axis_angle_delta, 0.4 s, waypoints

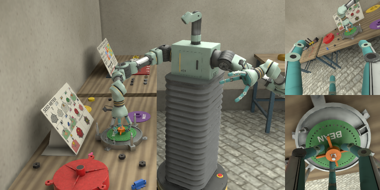R 627 -176 65, -2 0 -100, -97 26 2, 52, tips 0 -33 146, 31 17 146, -30 17 146. L 364 341 333, 71 -64 -29, -69 -72 -11, 142, tips 0 82 147, 71 -41 147, -71 -41 147. Base. Camera 1769 741 844, -77 -52 -37, -55 84 -3

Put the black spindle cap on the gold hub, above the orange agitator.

right position: 0.0 0.0 0.9; gripper: 5.6; thumb: 0.0 -0.3 0.1; index: 0.2 0.2 0.0; middle: -0.1 0.1 0.0
left position: 0.0 0.0 0.0
base: 0.0 0.0 0.0
